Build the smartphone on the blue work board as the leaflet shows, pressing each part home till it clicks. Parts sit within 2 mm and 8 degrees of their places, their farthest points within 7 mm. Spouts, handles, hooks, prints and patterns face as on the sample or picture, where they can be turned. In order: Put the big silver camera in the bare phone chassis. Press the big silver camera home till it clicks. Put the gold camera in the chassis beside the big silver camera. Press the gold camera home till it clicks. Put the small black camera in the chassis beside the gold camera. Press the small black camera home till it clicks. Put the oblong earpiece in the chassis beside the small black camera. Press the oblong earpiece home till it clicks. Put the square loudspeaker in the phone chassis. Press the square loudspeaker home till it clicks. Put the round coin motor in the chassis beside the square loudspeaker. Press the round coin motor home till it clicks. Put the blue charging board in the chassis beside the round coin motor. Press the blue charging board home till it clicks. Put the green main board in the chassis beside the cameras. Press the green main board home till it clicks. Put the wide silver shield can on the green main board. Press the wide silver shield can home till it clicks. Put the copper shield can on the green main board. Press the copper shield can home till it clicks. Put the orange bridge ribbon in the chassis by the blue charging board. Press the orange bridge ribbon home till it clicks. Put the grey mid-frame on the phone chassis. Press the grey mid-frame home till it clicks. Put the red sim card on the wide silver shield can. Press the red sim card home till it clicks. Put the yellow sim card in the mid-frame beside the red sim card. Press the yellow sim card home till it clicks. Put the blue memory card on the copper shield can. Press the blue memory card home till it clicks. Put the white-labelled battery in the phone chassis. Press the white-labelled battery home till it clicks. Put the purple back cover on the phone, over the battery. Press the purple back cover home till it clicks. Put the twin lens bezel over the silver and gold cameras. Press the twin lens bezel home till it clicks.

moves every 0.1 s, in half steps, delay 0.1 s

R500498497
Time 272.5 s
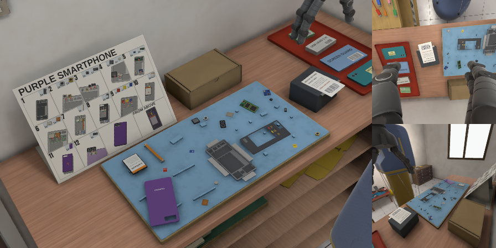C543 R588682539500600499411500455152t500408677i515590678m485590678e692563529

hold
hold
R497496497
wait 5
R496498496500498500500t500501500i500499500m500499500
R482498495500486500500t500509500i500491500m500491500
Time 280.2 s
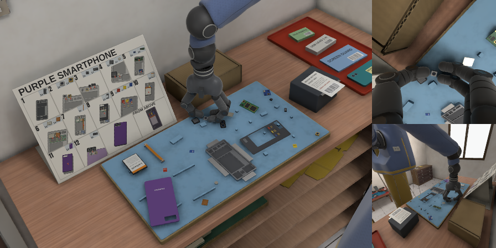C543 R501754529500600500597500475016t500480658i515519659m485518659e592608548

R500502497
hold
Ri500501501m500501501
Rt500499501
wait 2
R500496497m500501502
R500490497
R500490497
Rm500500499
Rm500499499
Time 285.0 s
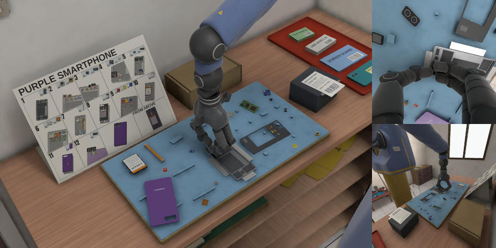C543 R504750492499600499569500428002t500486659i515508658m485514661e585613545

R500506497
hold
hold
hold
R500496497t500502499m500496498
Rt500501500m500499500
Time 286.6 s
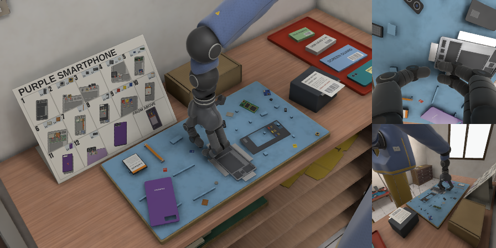C543 R497751491495600495568500427015t500481659i515517660m485518660e584615545

R500508497
R502516496e497512500
R502522496e499514501
R502528496i500502503e500522503
R500526497i500504506e500522503
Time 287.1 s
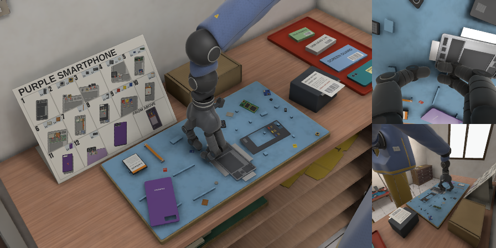C543 R498753490495600495568500427013t500481659i515515655m485518660e583617545

R499520501e504516504
R497504503500500503500i500506509e506506503
R497486503i500506510e514492506
R499478501i500507509
R500476497
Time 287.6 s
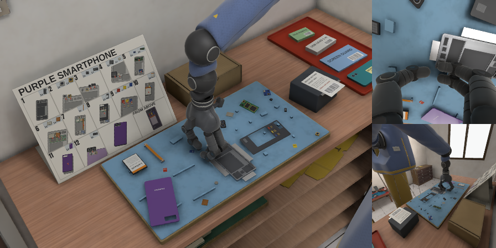C543 R497752491495600495568500427015t500481659i515517659m485518660e584615545

R502482496i500503502
Ri500498497
R500496497i500496496
Ri500497496
R503496497
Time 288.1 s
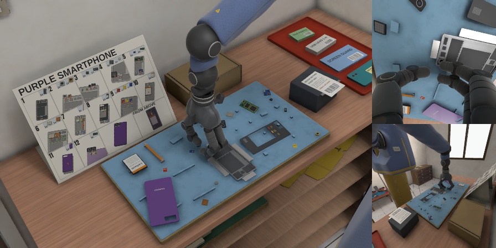C543 R497749491494600495568500427016t500481659i515519661m485518660e585614545

R521492499500498500500
R544486503
R571484507501496499500
R590486508503494497500e566486526
R599490508e574486526
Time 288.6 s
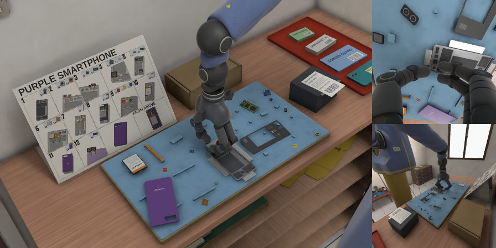C543 R509746492495600495570501429015t500481659i515518660m485518660e597611550

R599494508502496496500e577488526
R599498508502494496500e577494523
R597496510502494496500e577496520
R600498510503494497500e582498519
R600498507503494497500e586500518
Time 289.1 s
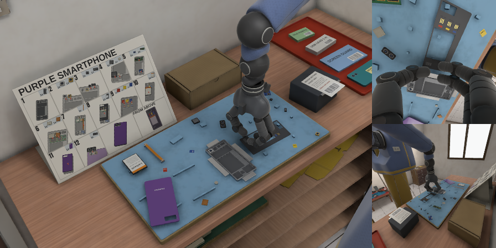C543 R537745496496600497573501432015t500481659i515518660m485518660e619608556

R599500508502494496500e585502513
R599500511502494496500e592502512
R597500510e593504508
R597504507502496496500e600514510
R593506508503494497500e609544507
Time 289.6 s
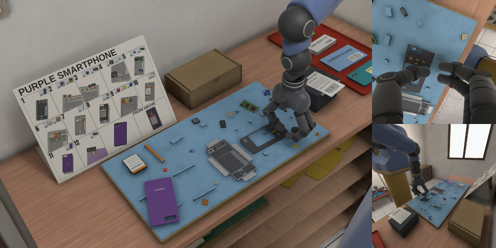C543 R565746499498600498577501436015t500481659i515518660m485518660e645609559

R585508508503494497500e602546503
R562508504
R537508501
R517504498
hold
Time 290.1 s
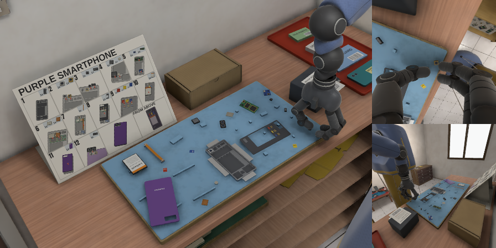C543 R583748501499600499579501438015t500481659i515518660m485518660e662616560

hold
R500506497
R502514496500498500500
R500514497
R499512496
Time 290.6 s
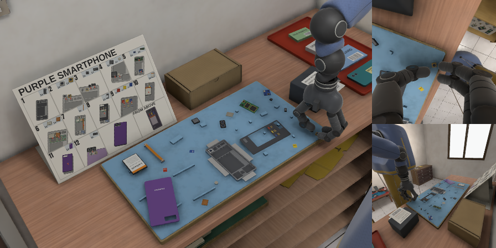C543 R583751501499600499579500439015t500481659i515518660m485518660e661618560

R499508496
R500504497
hold
hold
R500498497
